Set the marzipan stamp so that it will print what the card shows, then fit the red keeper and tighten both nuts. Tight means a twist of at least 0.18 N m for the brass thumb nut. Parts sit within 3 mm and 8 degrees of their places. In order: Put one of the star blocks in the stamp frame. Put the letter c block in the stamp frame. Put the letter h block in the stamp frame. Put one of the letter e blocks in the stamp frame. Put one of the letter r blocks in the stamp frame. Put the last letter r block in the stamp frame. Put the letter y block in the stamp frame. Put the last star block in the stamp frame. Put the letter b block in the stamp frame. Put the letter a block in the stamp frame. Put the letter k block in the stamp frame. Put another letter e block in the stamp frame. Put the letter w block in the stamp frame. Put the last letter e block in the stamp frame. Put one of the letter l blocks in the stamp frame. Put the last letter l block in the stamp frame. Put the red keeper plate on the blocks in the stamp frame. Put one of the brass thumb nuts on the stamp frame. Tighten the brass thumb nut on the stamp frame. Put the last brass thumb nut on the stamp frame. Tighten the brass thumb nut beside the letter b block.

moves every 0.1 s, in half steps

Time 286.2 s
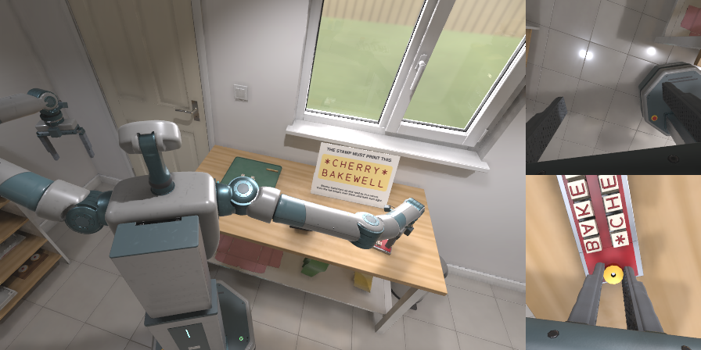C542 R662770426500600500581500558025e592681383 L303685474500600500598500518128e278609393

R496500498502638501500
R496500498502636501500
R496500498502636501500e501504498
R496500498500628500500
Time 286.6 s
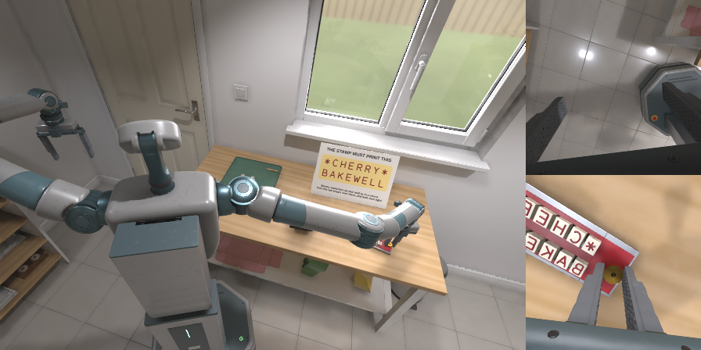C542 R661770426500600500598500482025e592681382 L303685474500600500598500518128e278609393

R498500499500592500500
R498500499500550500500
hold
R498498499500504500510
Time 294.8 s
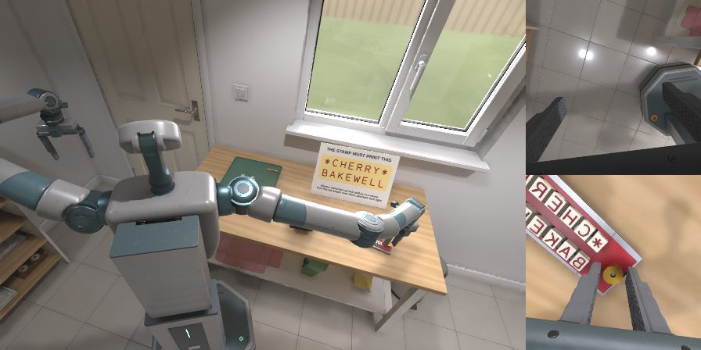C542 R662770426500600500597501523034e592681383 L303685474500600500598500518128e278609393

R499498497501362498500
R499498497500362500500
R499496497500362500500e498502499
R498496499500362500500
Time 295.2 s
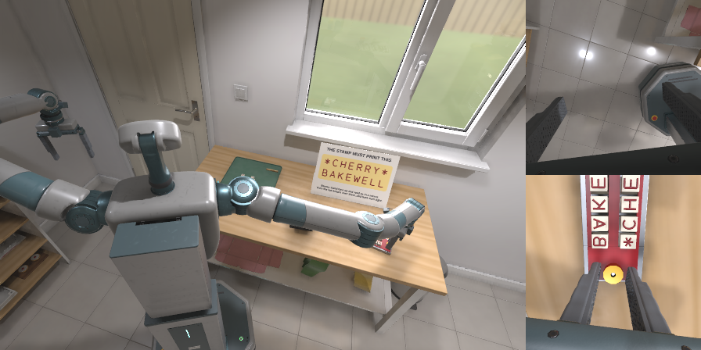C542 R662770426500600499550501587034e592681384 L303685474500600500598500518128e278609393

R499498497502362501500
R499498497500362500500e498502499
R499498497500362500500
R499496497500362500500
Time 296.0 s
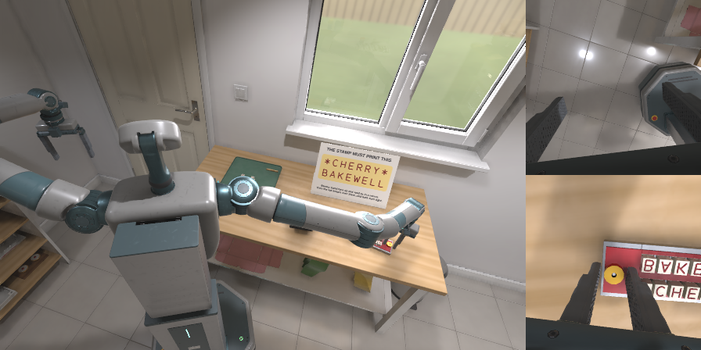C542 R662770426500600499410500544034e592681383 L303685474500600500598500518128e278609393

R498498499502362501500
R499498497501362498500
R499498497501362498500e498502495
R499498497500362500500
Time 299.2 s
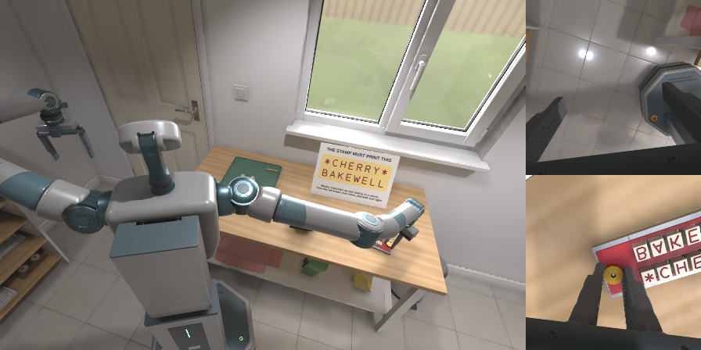C542 R661770426500600500452500588024e592681383 L303685474500600500598500518128e278609393

R499498497500638500500
R499498497500638500500
R499498497500638500500e500502500
R499498497500638500500
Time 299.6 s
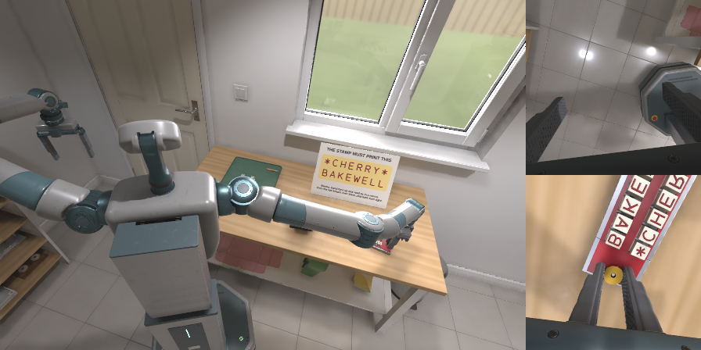C542 R661770426500600500531500595024e592681383 L303685474500600500598500518128e278609393

R499498497500640500500
R499498497500640500500e500502500
R499498497500640500500
R499500497500638500500
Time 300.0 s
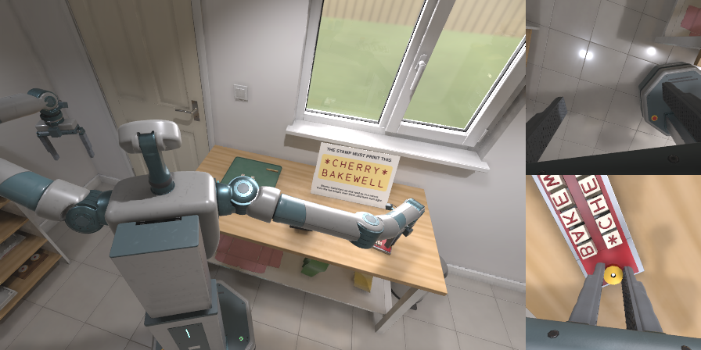C542 R661770426500600500591500541024e592681383 L303685474500600500598500518128e278609393

R499500497500638500500e500502500
R499500497500638500500
R499500497500632500500
R499500497500594500500
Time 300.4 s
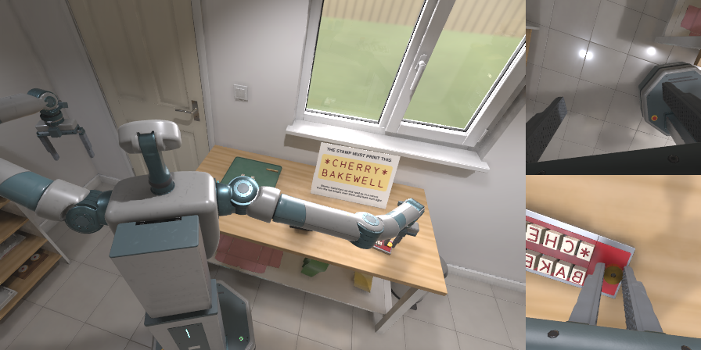C542 R662770426500600500593500462024e592681383 L303685474500600500598500518128e278609393

hold
R499498497
R499498497500502500510
hold
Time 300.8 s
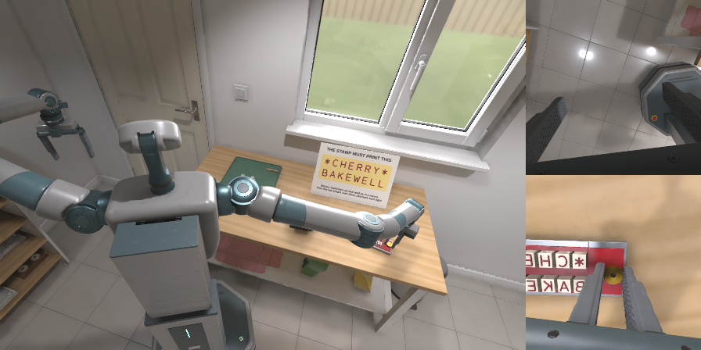C542 R662770426500600500582500443026e592681383 L303685474500600500598500518128e278609393

hold
R498496499
R497496501500492500500
R498496499500454500500e498508499
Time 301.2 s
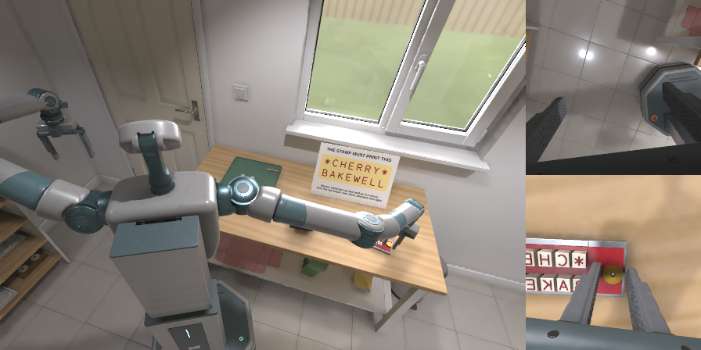C542 R662770426500600500584500445034e592680383 L303685474500600500598500517128e278609393

R498496499500410500500
R499498497500376500500
R499498497500364500500e499502502
R499498497500362500500
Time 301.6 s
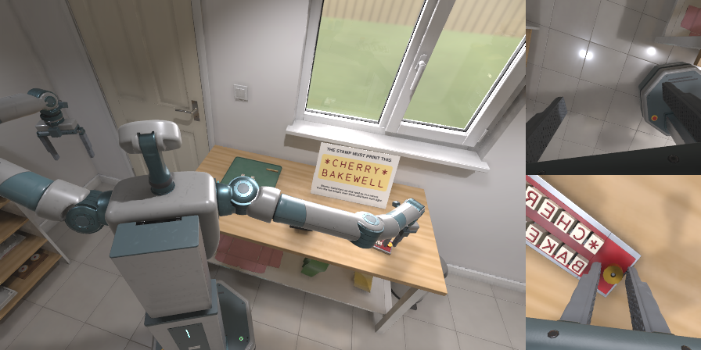C542 R662770426500600500599500512034e592681383 L303685474500600500598500518128e278609393

R499496497500360500500
R499496497500360500500e499502502
R499498497500360500500
R499498497500362500500
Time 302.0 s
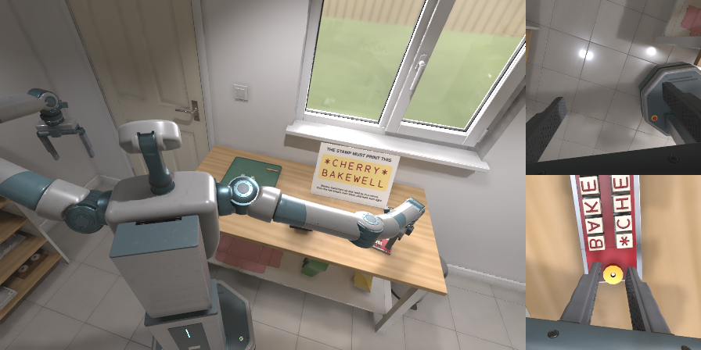C542 R662770426499600500558501581034e592681383 L303685474500600500598500518128e278609393

R499498497501360498500e498502495
R498496499501360498500
R496498498500360500500
R499498497500360500500e498502499
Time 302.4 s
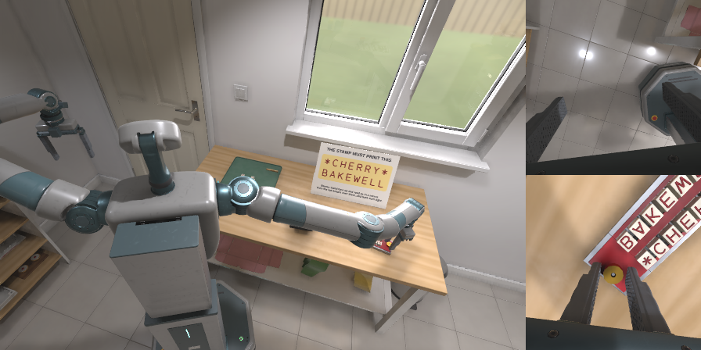C542 R661770426500600499479501598034e592681383 L303685474500600500598500518128e278609393

R499498497500360500500
R499498497502360501500
R499496497500360500500e497502496
R499496497500362500500
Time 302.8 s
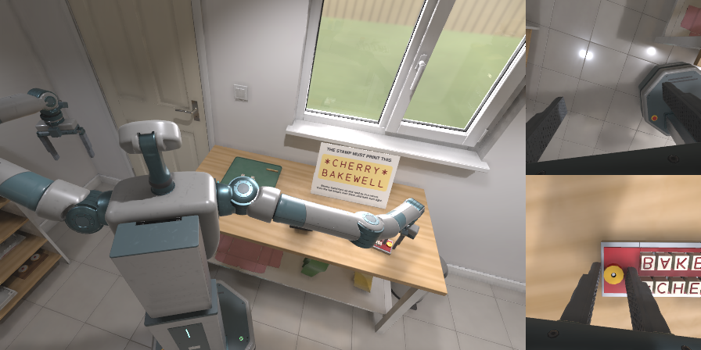C542 R662770426500600499414500550034e592681383 L303685474500600500598500518128e278609393

R499496497500362500500
R498498499500360500500e500502500
R498498499500360500500
R498498499500360500500
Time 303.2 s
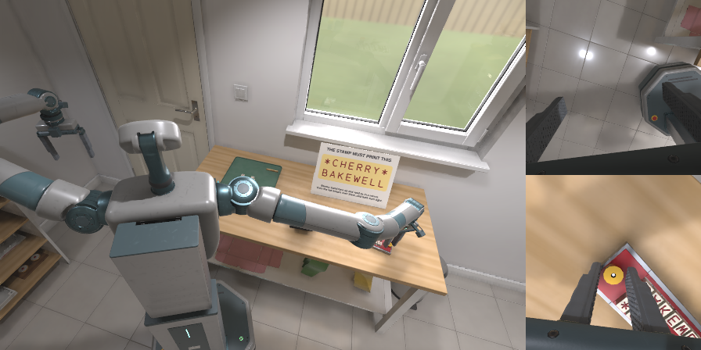C542 R662770426500600499402500480034e592681383 L303685474500600500598500518128e278609393

R498498499502360501500e498504499
R498496499500360500500
R499498497500360500500
R498496499500360500500e500500500
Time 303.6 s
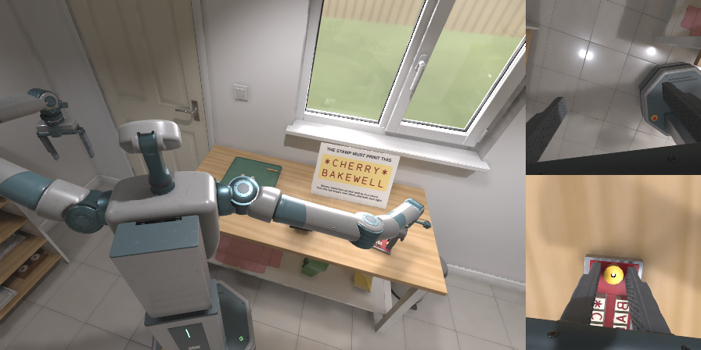C542 R662770426500600500457500410034e592681383 L303685474500600500598500518128e278609393

R499498497500368500500
R499498497500408500500
R499498497500452500500
hold
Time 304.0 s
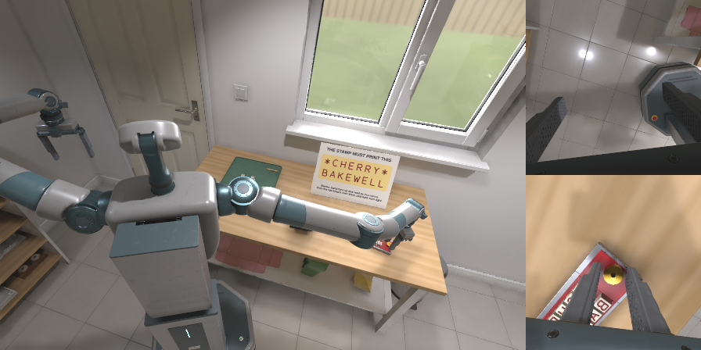C542 R662770426500600500507500400034e592681383 L303685474500600500598500518128e278609393

hold
hold
R499496497500500500466
hold
hold
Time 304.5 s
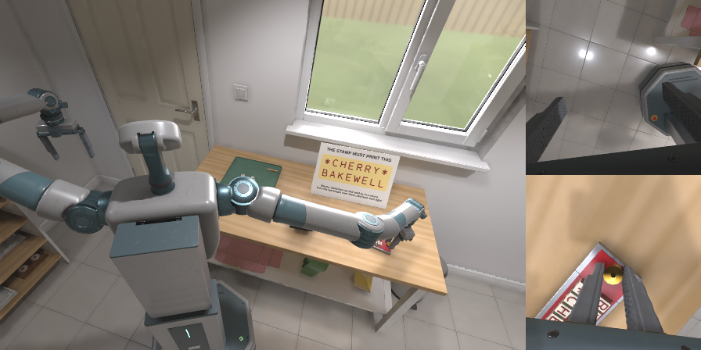C542 R662770426500600500508500400025e592681383 L303685474500600500598500518128e278609393

R499496497500508500500
R499496497500546500500
R499496497500590500500e498502499
R499496497500624500500
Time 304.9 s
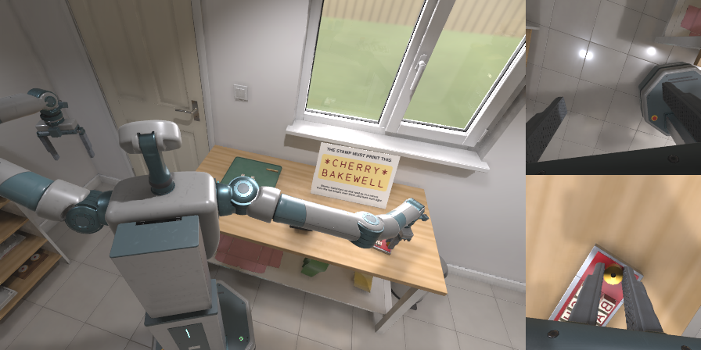C542 R662770426500600500486500401025e592681383 L303685474500600500598500518128e278609393

R498496499500636500500e498504499
R498496499500640500500
R498496499500640500500
R498496499500640500500e498500499
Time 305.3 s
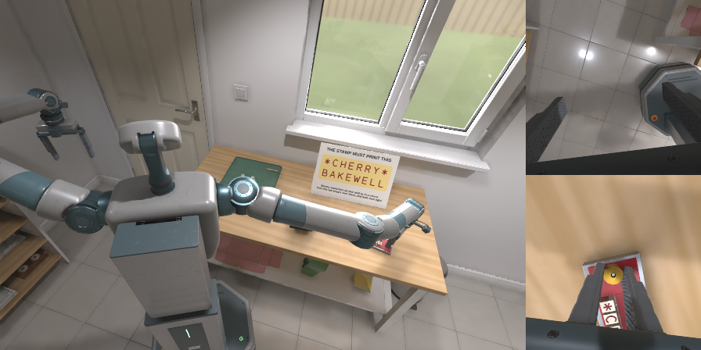C542 R662770426500600500418500443025e592681383 L303685474500600500598500517128e278609393

R499496497500638500500
R499496497500640500500
R499496497500640500500e501502503
R499496497500640500500
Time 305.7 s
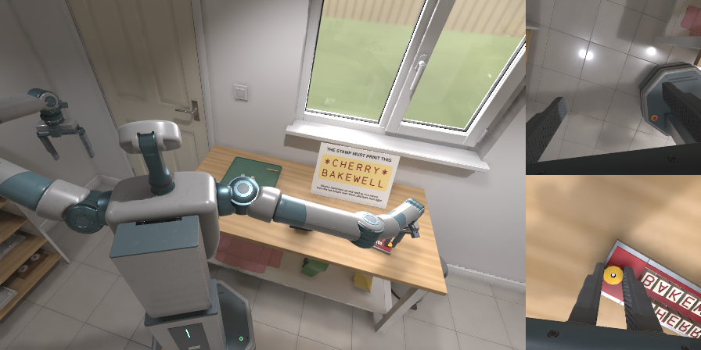C542 R661770426500600500402500522025e592681383 L303685474500600500598500518128e278609393

R499496497500640500500
R499498497500640500500e498502499
R499498497500640500500
R499498497500640500500
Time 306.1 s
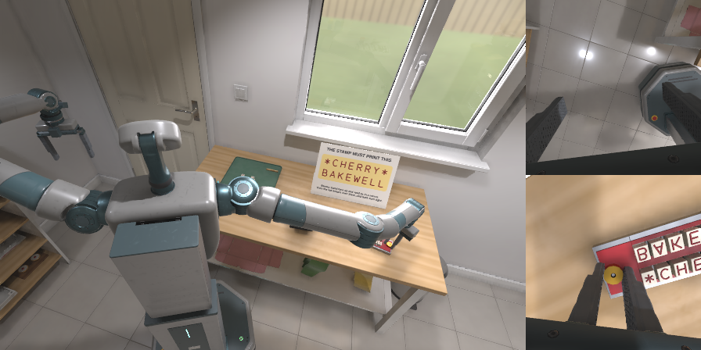C542 R661770426500600500450500587025e592681383 L303685474500600500598500518128e278609393

R499498497500640500500e500502500
R499498497500640500500
R499498497500640500500
R499498497500638500500e500502500
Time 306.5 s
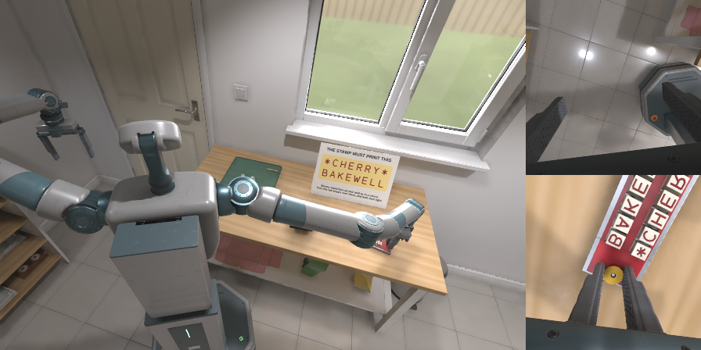C542 R661770426500600500530500595025e592681383 L303685474500600500598500518128e278609393

R499498497500638500500
R499498497500640500500
R499498497500640500500e500502500
R499498497500640500500
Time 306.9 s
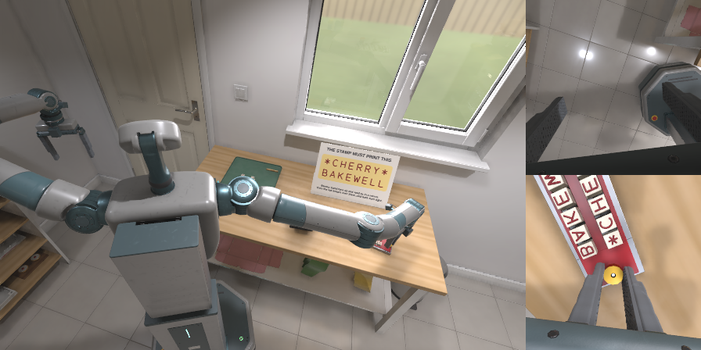C542 R661770426500600500591500542025e592681383 L303685474500600500598500518128e278609393

R499498497500640500500
R499498497500640500500e500502500
R499498497500632500500
R499498497500594500500
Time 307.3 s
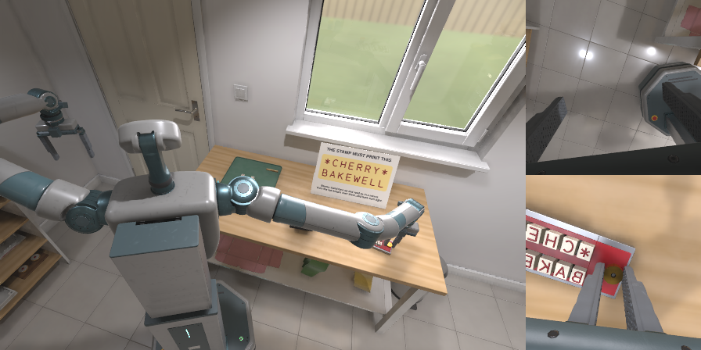C542 R662770426500600500593500462025e592681383 L303685474500600500598500518128e278609393

hold
hold
R499496497500504500510
hold
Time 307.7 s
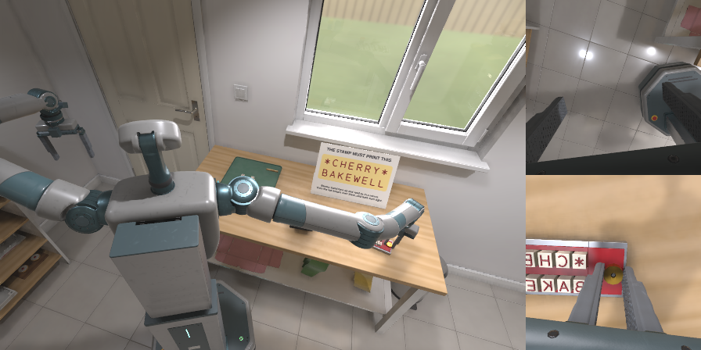C542 R662770426500600500583500444035e592681383 L303685474500600500598500518128e278609393

hold
hold
R498498499500492500500
R498498499500452500500
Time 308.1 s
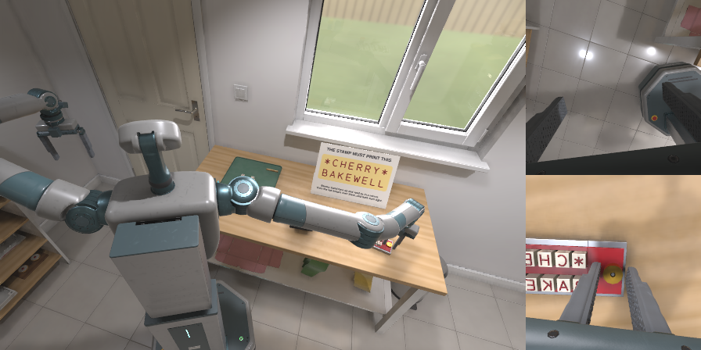C542 R662770426500600500584500445035e592681383 L303685474500600500598500517128e278609393

R498498499500408500500e498504499
R498496499500376500500
R499496497500364500500
R499496497500360500500e501502503
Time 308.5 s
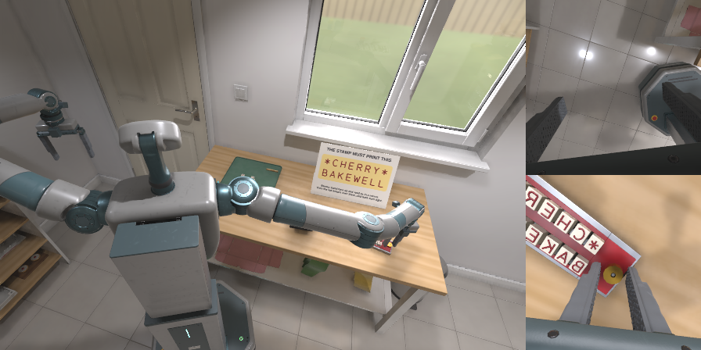C542 R662770426500600500599500513035e592681383 L303685474500600500598500518128e278609393

R499498497500360500500
R496498498500360500500
R497498496500360500500e497502496
R499498497500360500500
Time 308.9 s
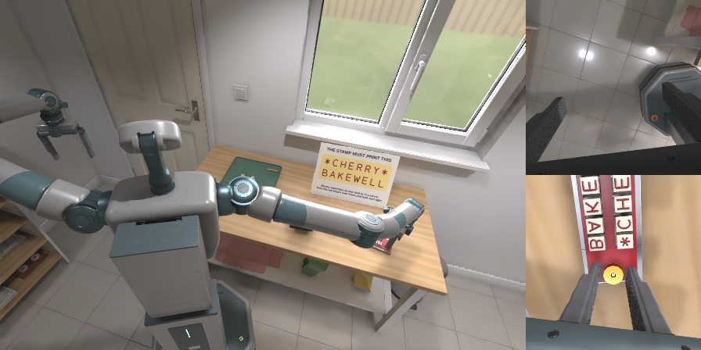C542 R661770426500600500557501582035e592681383 L303685474500600500598500518128e278609393

R499498497502360501500
R499498497500360500500e498502499
R499496497500360500500
R499496497501360498500
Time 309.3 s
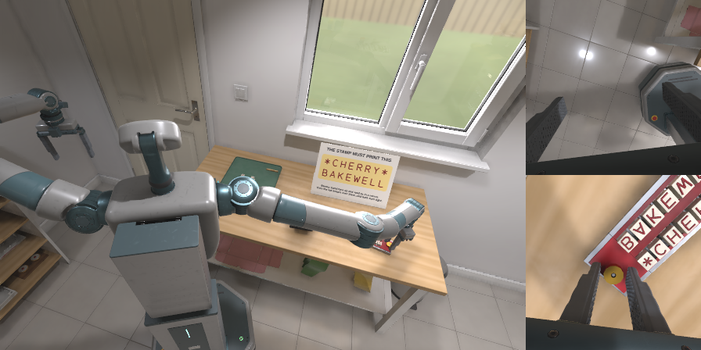C542 R661770426500600499478501598035e592681383 L303685474500600500598500518128e278609393

R499496497500360500500e497502496
R499498497500360500500
R498498499500360500500
R498498499502360501500e500502500
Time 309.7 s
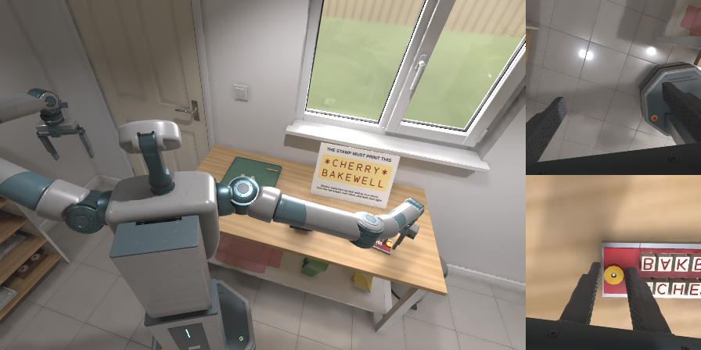C542 R662770426500600499413501550035e592681383 L303685474500600500598500518128e278609393

R498498499502360501500
R499498497500360500500
R498498499500360500500e500502500
R498496499500358500500
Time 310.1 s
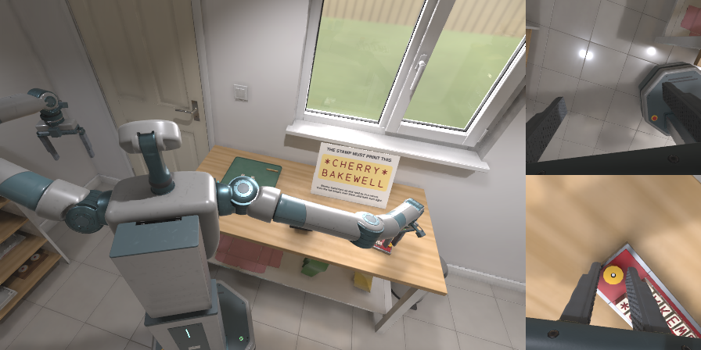C542 R661770426500600499405500469035e592681383 L303685474500600500598500518128e278609393

R498496499500360500500
R499496497500360500500e500502500
R499498497500360500500
R499498497500360500500
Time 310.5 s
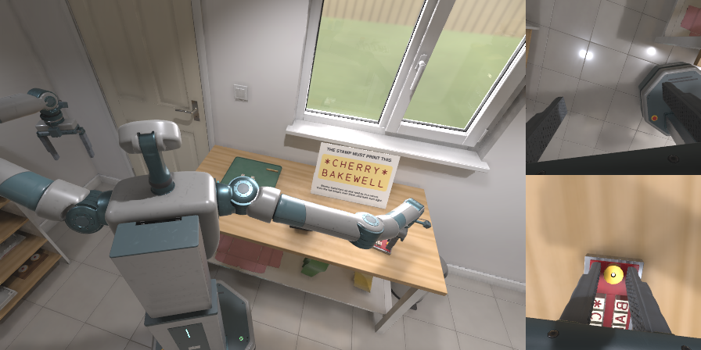C542 R662770426500600500450500414035e592681383 L303685474500600500598500518128e278609393

R499498497500368500500e500502500
R498496499500406500500
R499496497500450500500
hold
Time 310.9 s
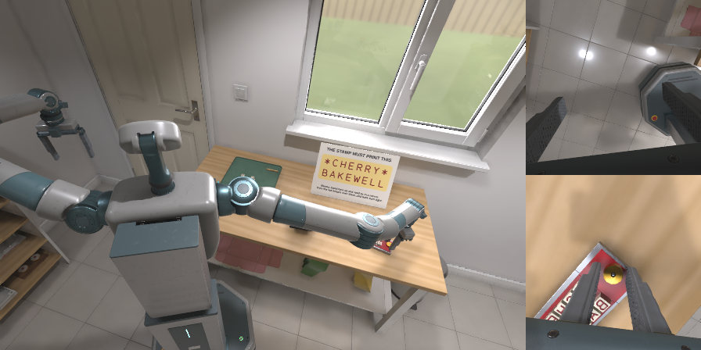C542 R662770426500600500510500400035e592682383 L303685474500600500598500518128e278609393

hold
R498498499
R498498499500500500466
hold
hold
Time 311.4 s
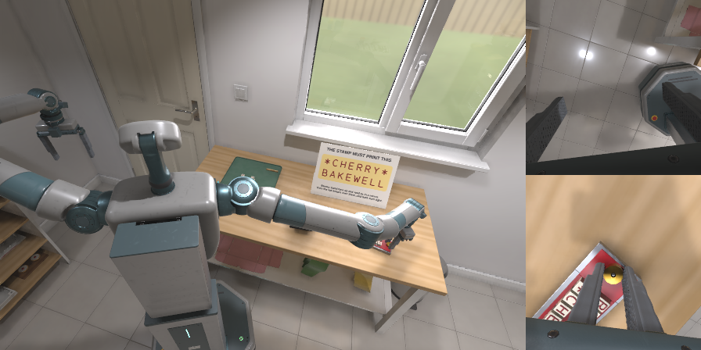C542 R662770426500600500510500401025e592682383 L303685474500600500598500518128e278609393

hold
R498498499502508501500
R498498499502544501500
R498498499502586501500e498502499
R498498499500616500500
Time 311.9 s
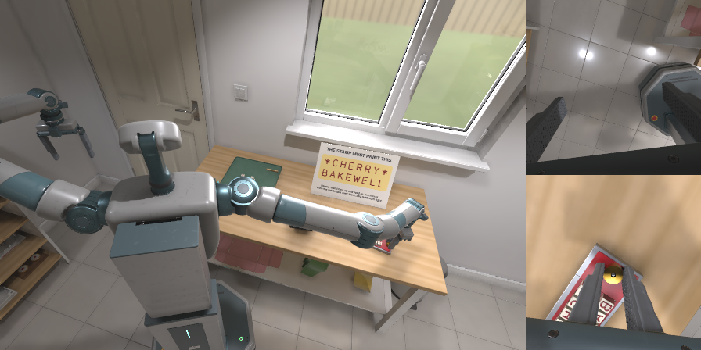C542 R662770426500600500489500401025e592681383 L303685474500600500598500517128e278609393

R498500499500628500500
R498500499501632498500e498502495
R499500497500632500500
R499500497500632500500
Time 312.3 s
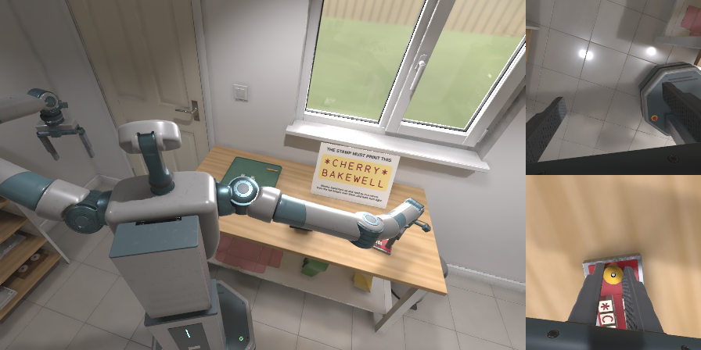C542 R662770426500600499423500436025e592681383 L303685474500600500598500518128e278609393

R499500497502632501500e498504499
R498500499501632498500
R498502499501632498500
R498502499500632500500e499504502
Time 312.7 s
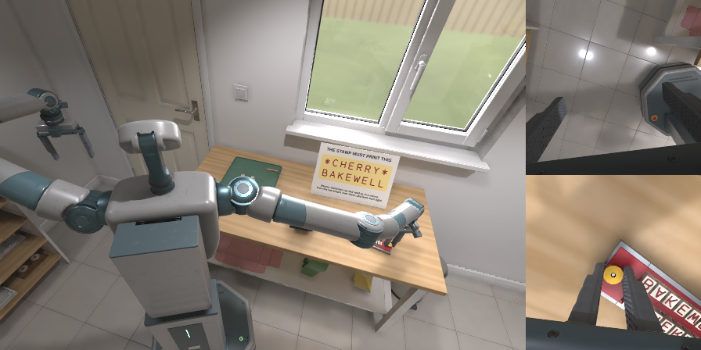C542 R661770426500600499400500509025e592681383 L303685474500600500598500518128e278609393

R498502499500632500500
R499502497500632500500
R499502497500632500500e498504499
R499502497500632500500
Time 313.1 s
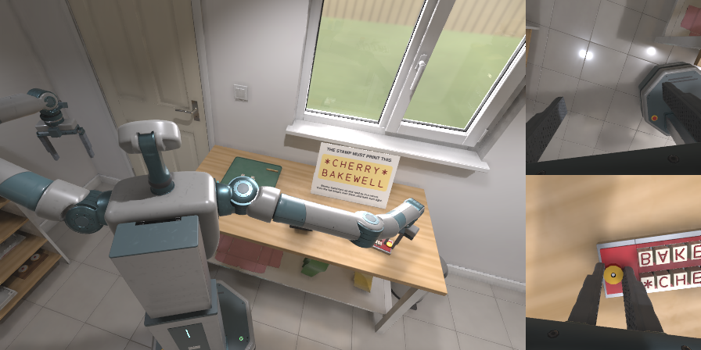C542 R661770426500600499436500577025e592681384 L303685474500600500598500518128e278609393

R499504497500632500500
R498504499500632500500e501504503
R498504499500628500500
R498504499500610500500
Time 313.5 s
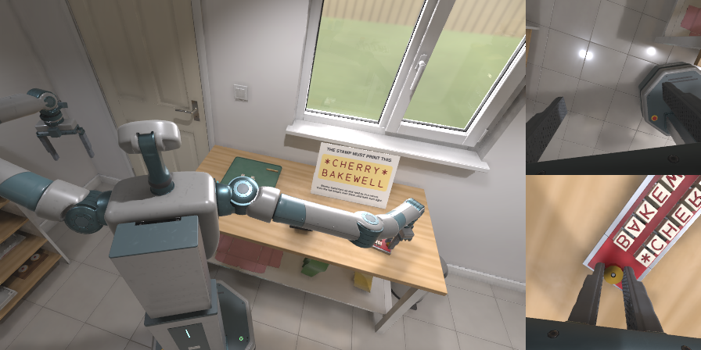C542 R661770426500600500499500600025e592682384 L303685474500600500598500518128e278609393

R499504497500588500500
R499504497500574500500e500506500
R499504497500568500500
R499504497500568500500
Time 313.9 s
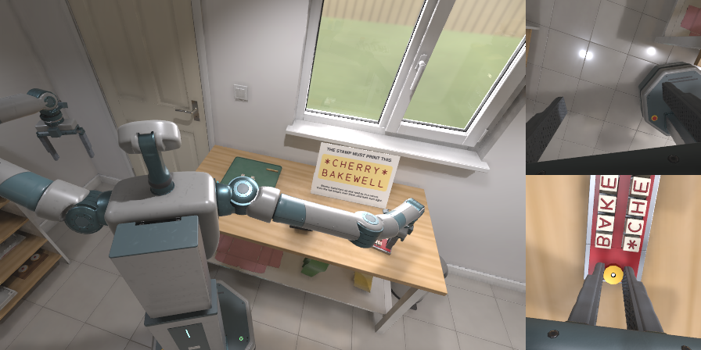C542 R661770426500600500554500584025e592682384 L303685474500600500598500518128e278609393

R499504497500568500500
R499504497500568500500
R499504497500564500500e500506500
R499504497500546500500
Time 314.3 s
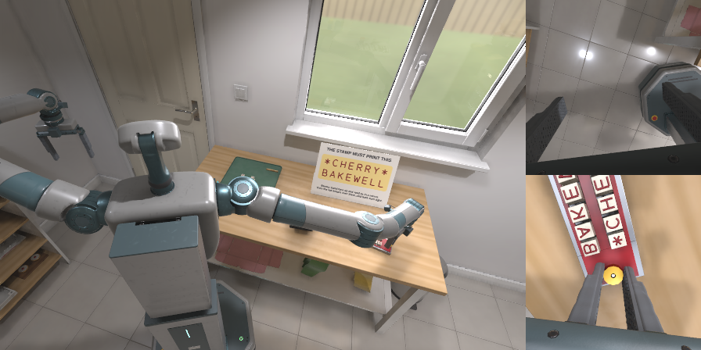C542 R661771426500600500582500557025e592681384 L303685474500600500598500518128e278609393

hold
hold
hold
hold
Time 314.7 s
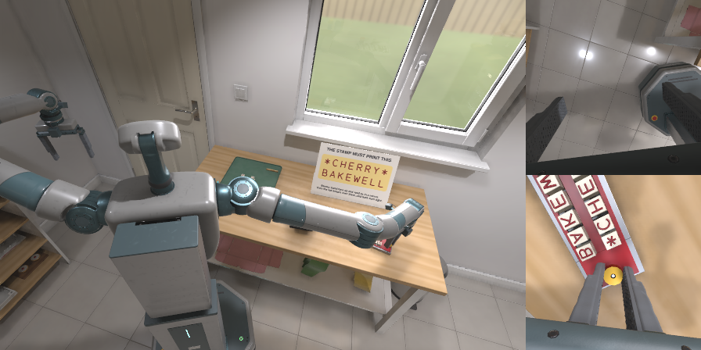C542 R661771426500600500588500548024e592682383 L303685474500600500598500518128e278609393

R499502497500524500500
R500502496500548500500
R500502496500564500500
R500502496500564500500
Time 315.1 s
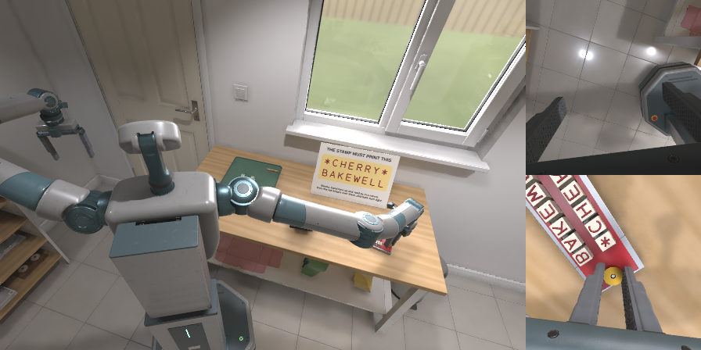C542 R661771427500600500596500530023e592681383 L303685474500600500598500518128e278609393

R500502496500562500500e498506499
R500502496502562501500
R500502496502562501500
R500502496500562500500
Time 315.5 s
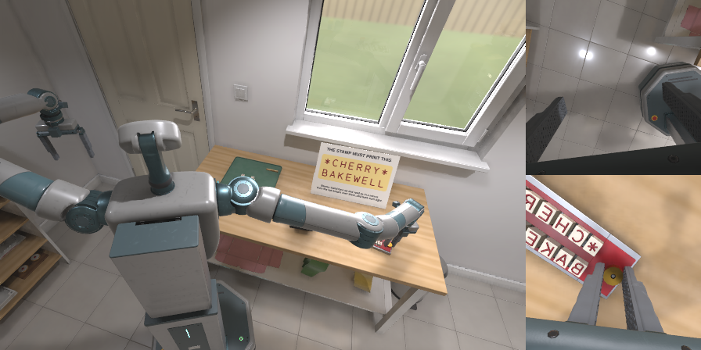C542 R662771426500600501600500495025e592682383 L303685474500600500598500518128e278609393

R499502497500560500500
R499502497500556500500
R499500497500540500500
hold
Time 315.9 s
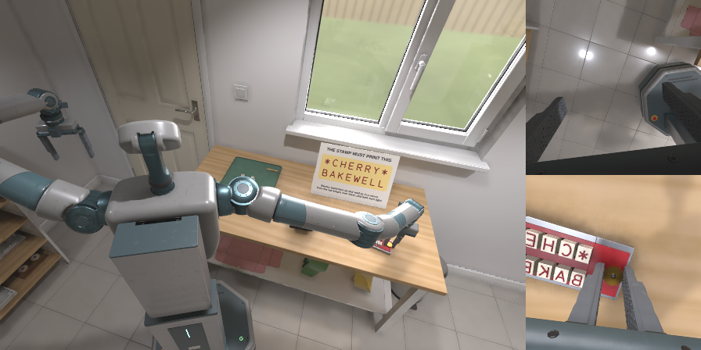C542 R662771426500600500593500464025e592681383 L303685474500600500598500517128e278609393

hold
hold
hold
R497500496502516501500e499508497
R497500496502534501500
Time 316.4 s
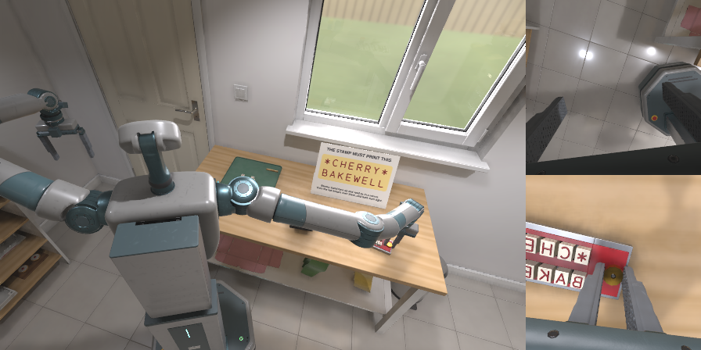C542 R662771426500600500592500461024e592681383 L303685474500600500598500518128e278609393

R497500496502546501500
R499500497500546500500
R499500497499534502500
hold
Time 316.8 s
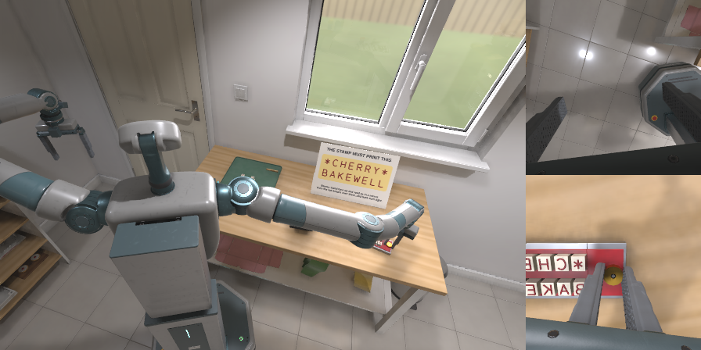C542 R662771426500600500579500438023e592681383 L303685474500600500598500518128e278609393

hold
hold
R499500497500502500511
hold
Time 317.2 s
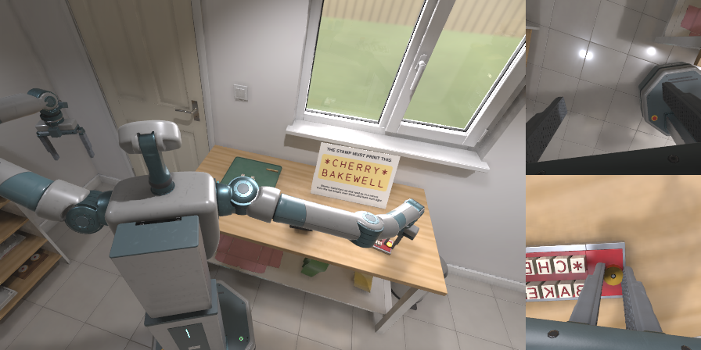C542 R662771426500600500577500436025e592681384 L303685474500600500598500518128e278609393

hold
R499500497
R499496497
R499478497
R497456496e497486483
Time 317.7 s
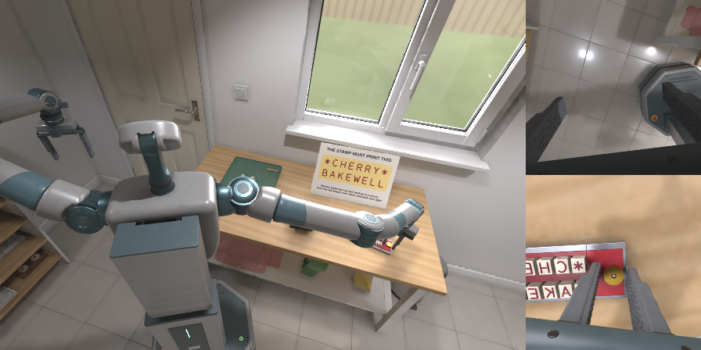C542 R661771426500600500577500436034e592681383 L303685474500600500598500518128e278609393

R491432495500490500500
R480420494500478500500
R465420493500466500500
R454426492500460500500
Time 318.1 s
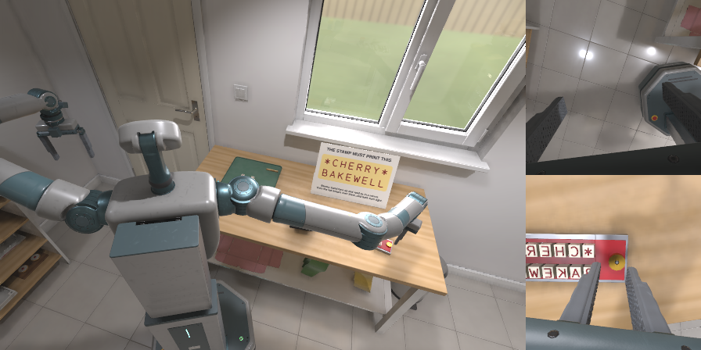C542 R659759426500600500583500444034e591675377 L303685474500600500598500518128e278609393

R444434492502456501500
R442438491502456501526e483476440
R438440489502456501500e483480442
R438440489500456500500e483482449
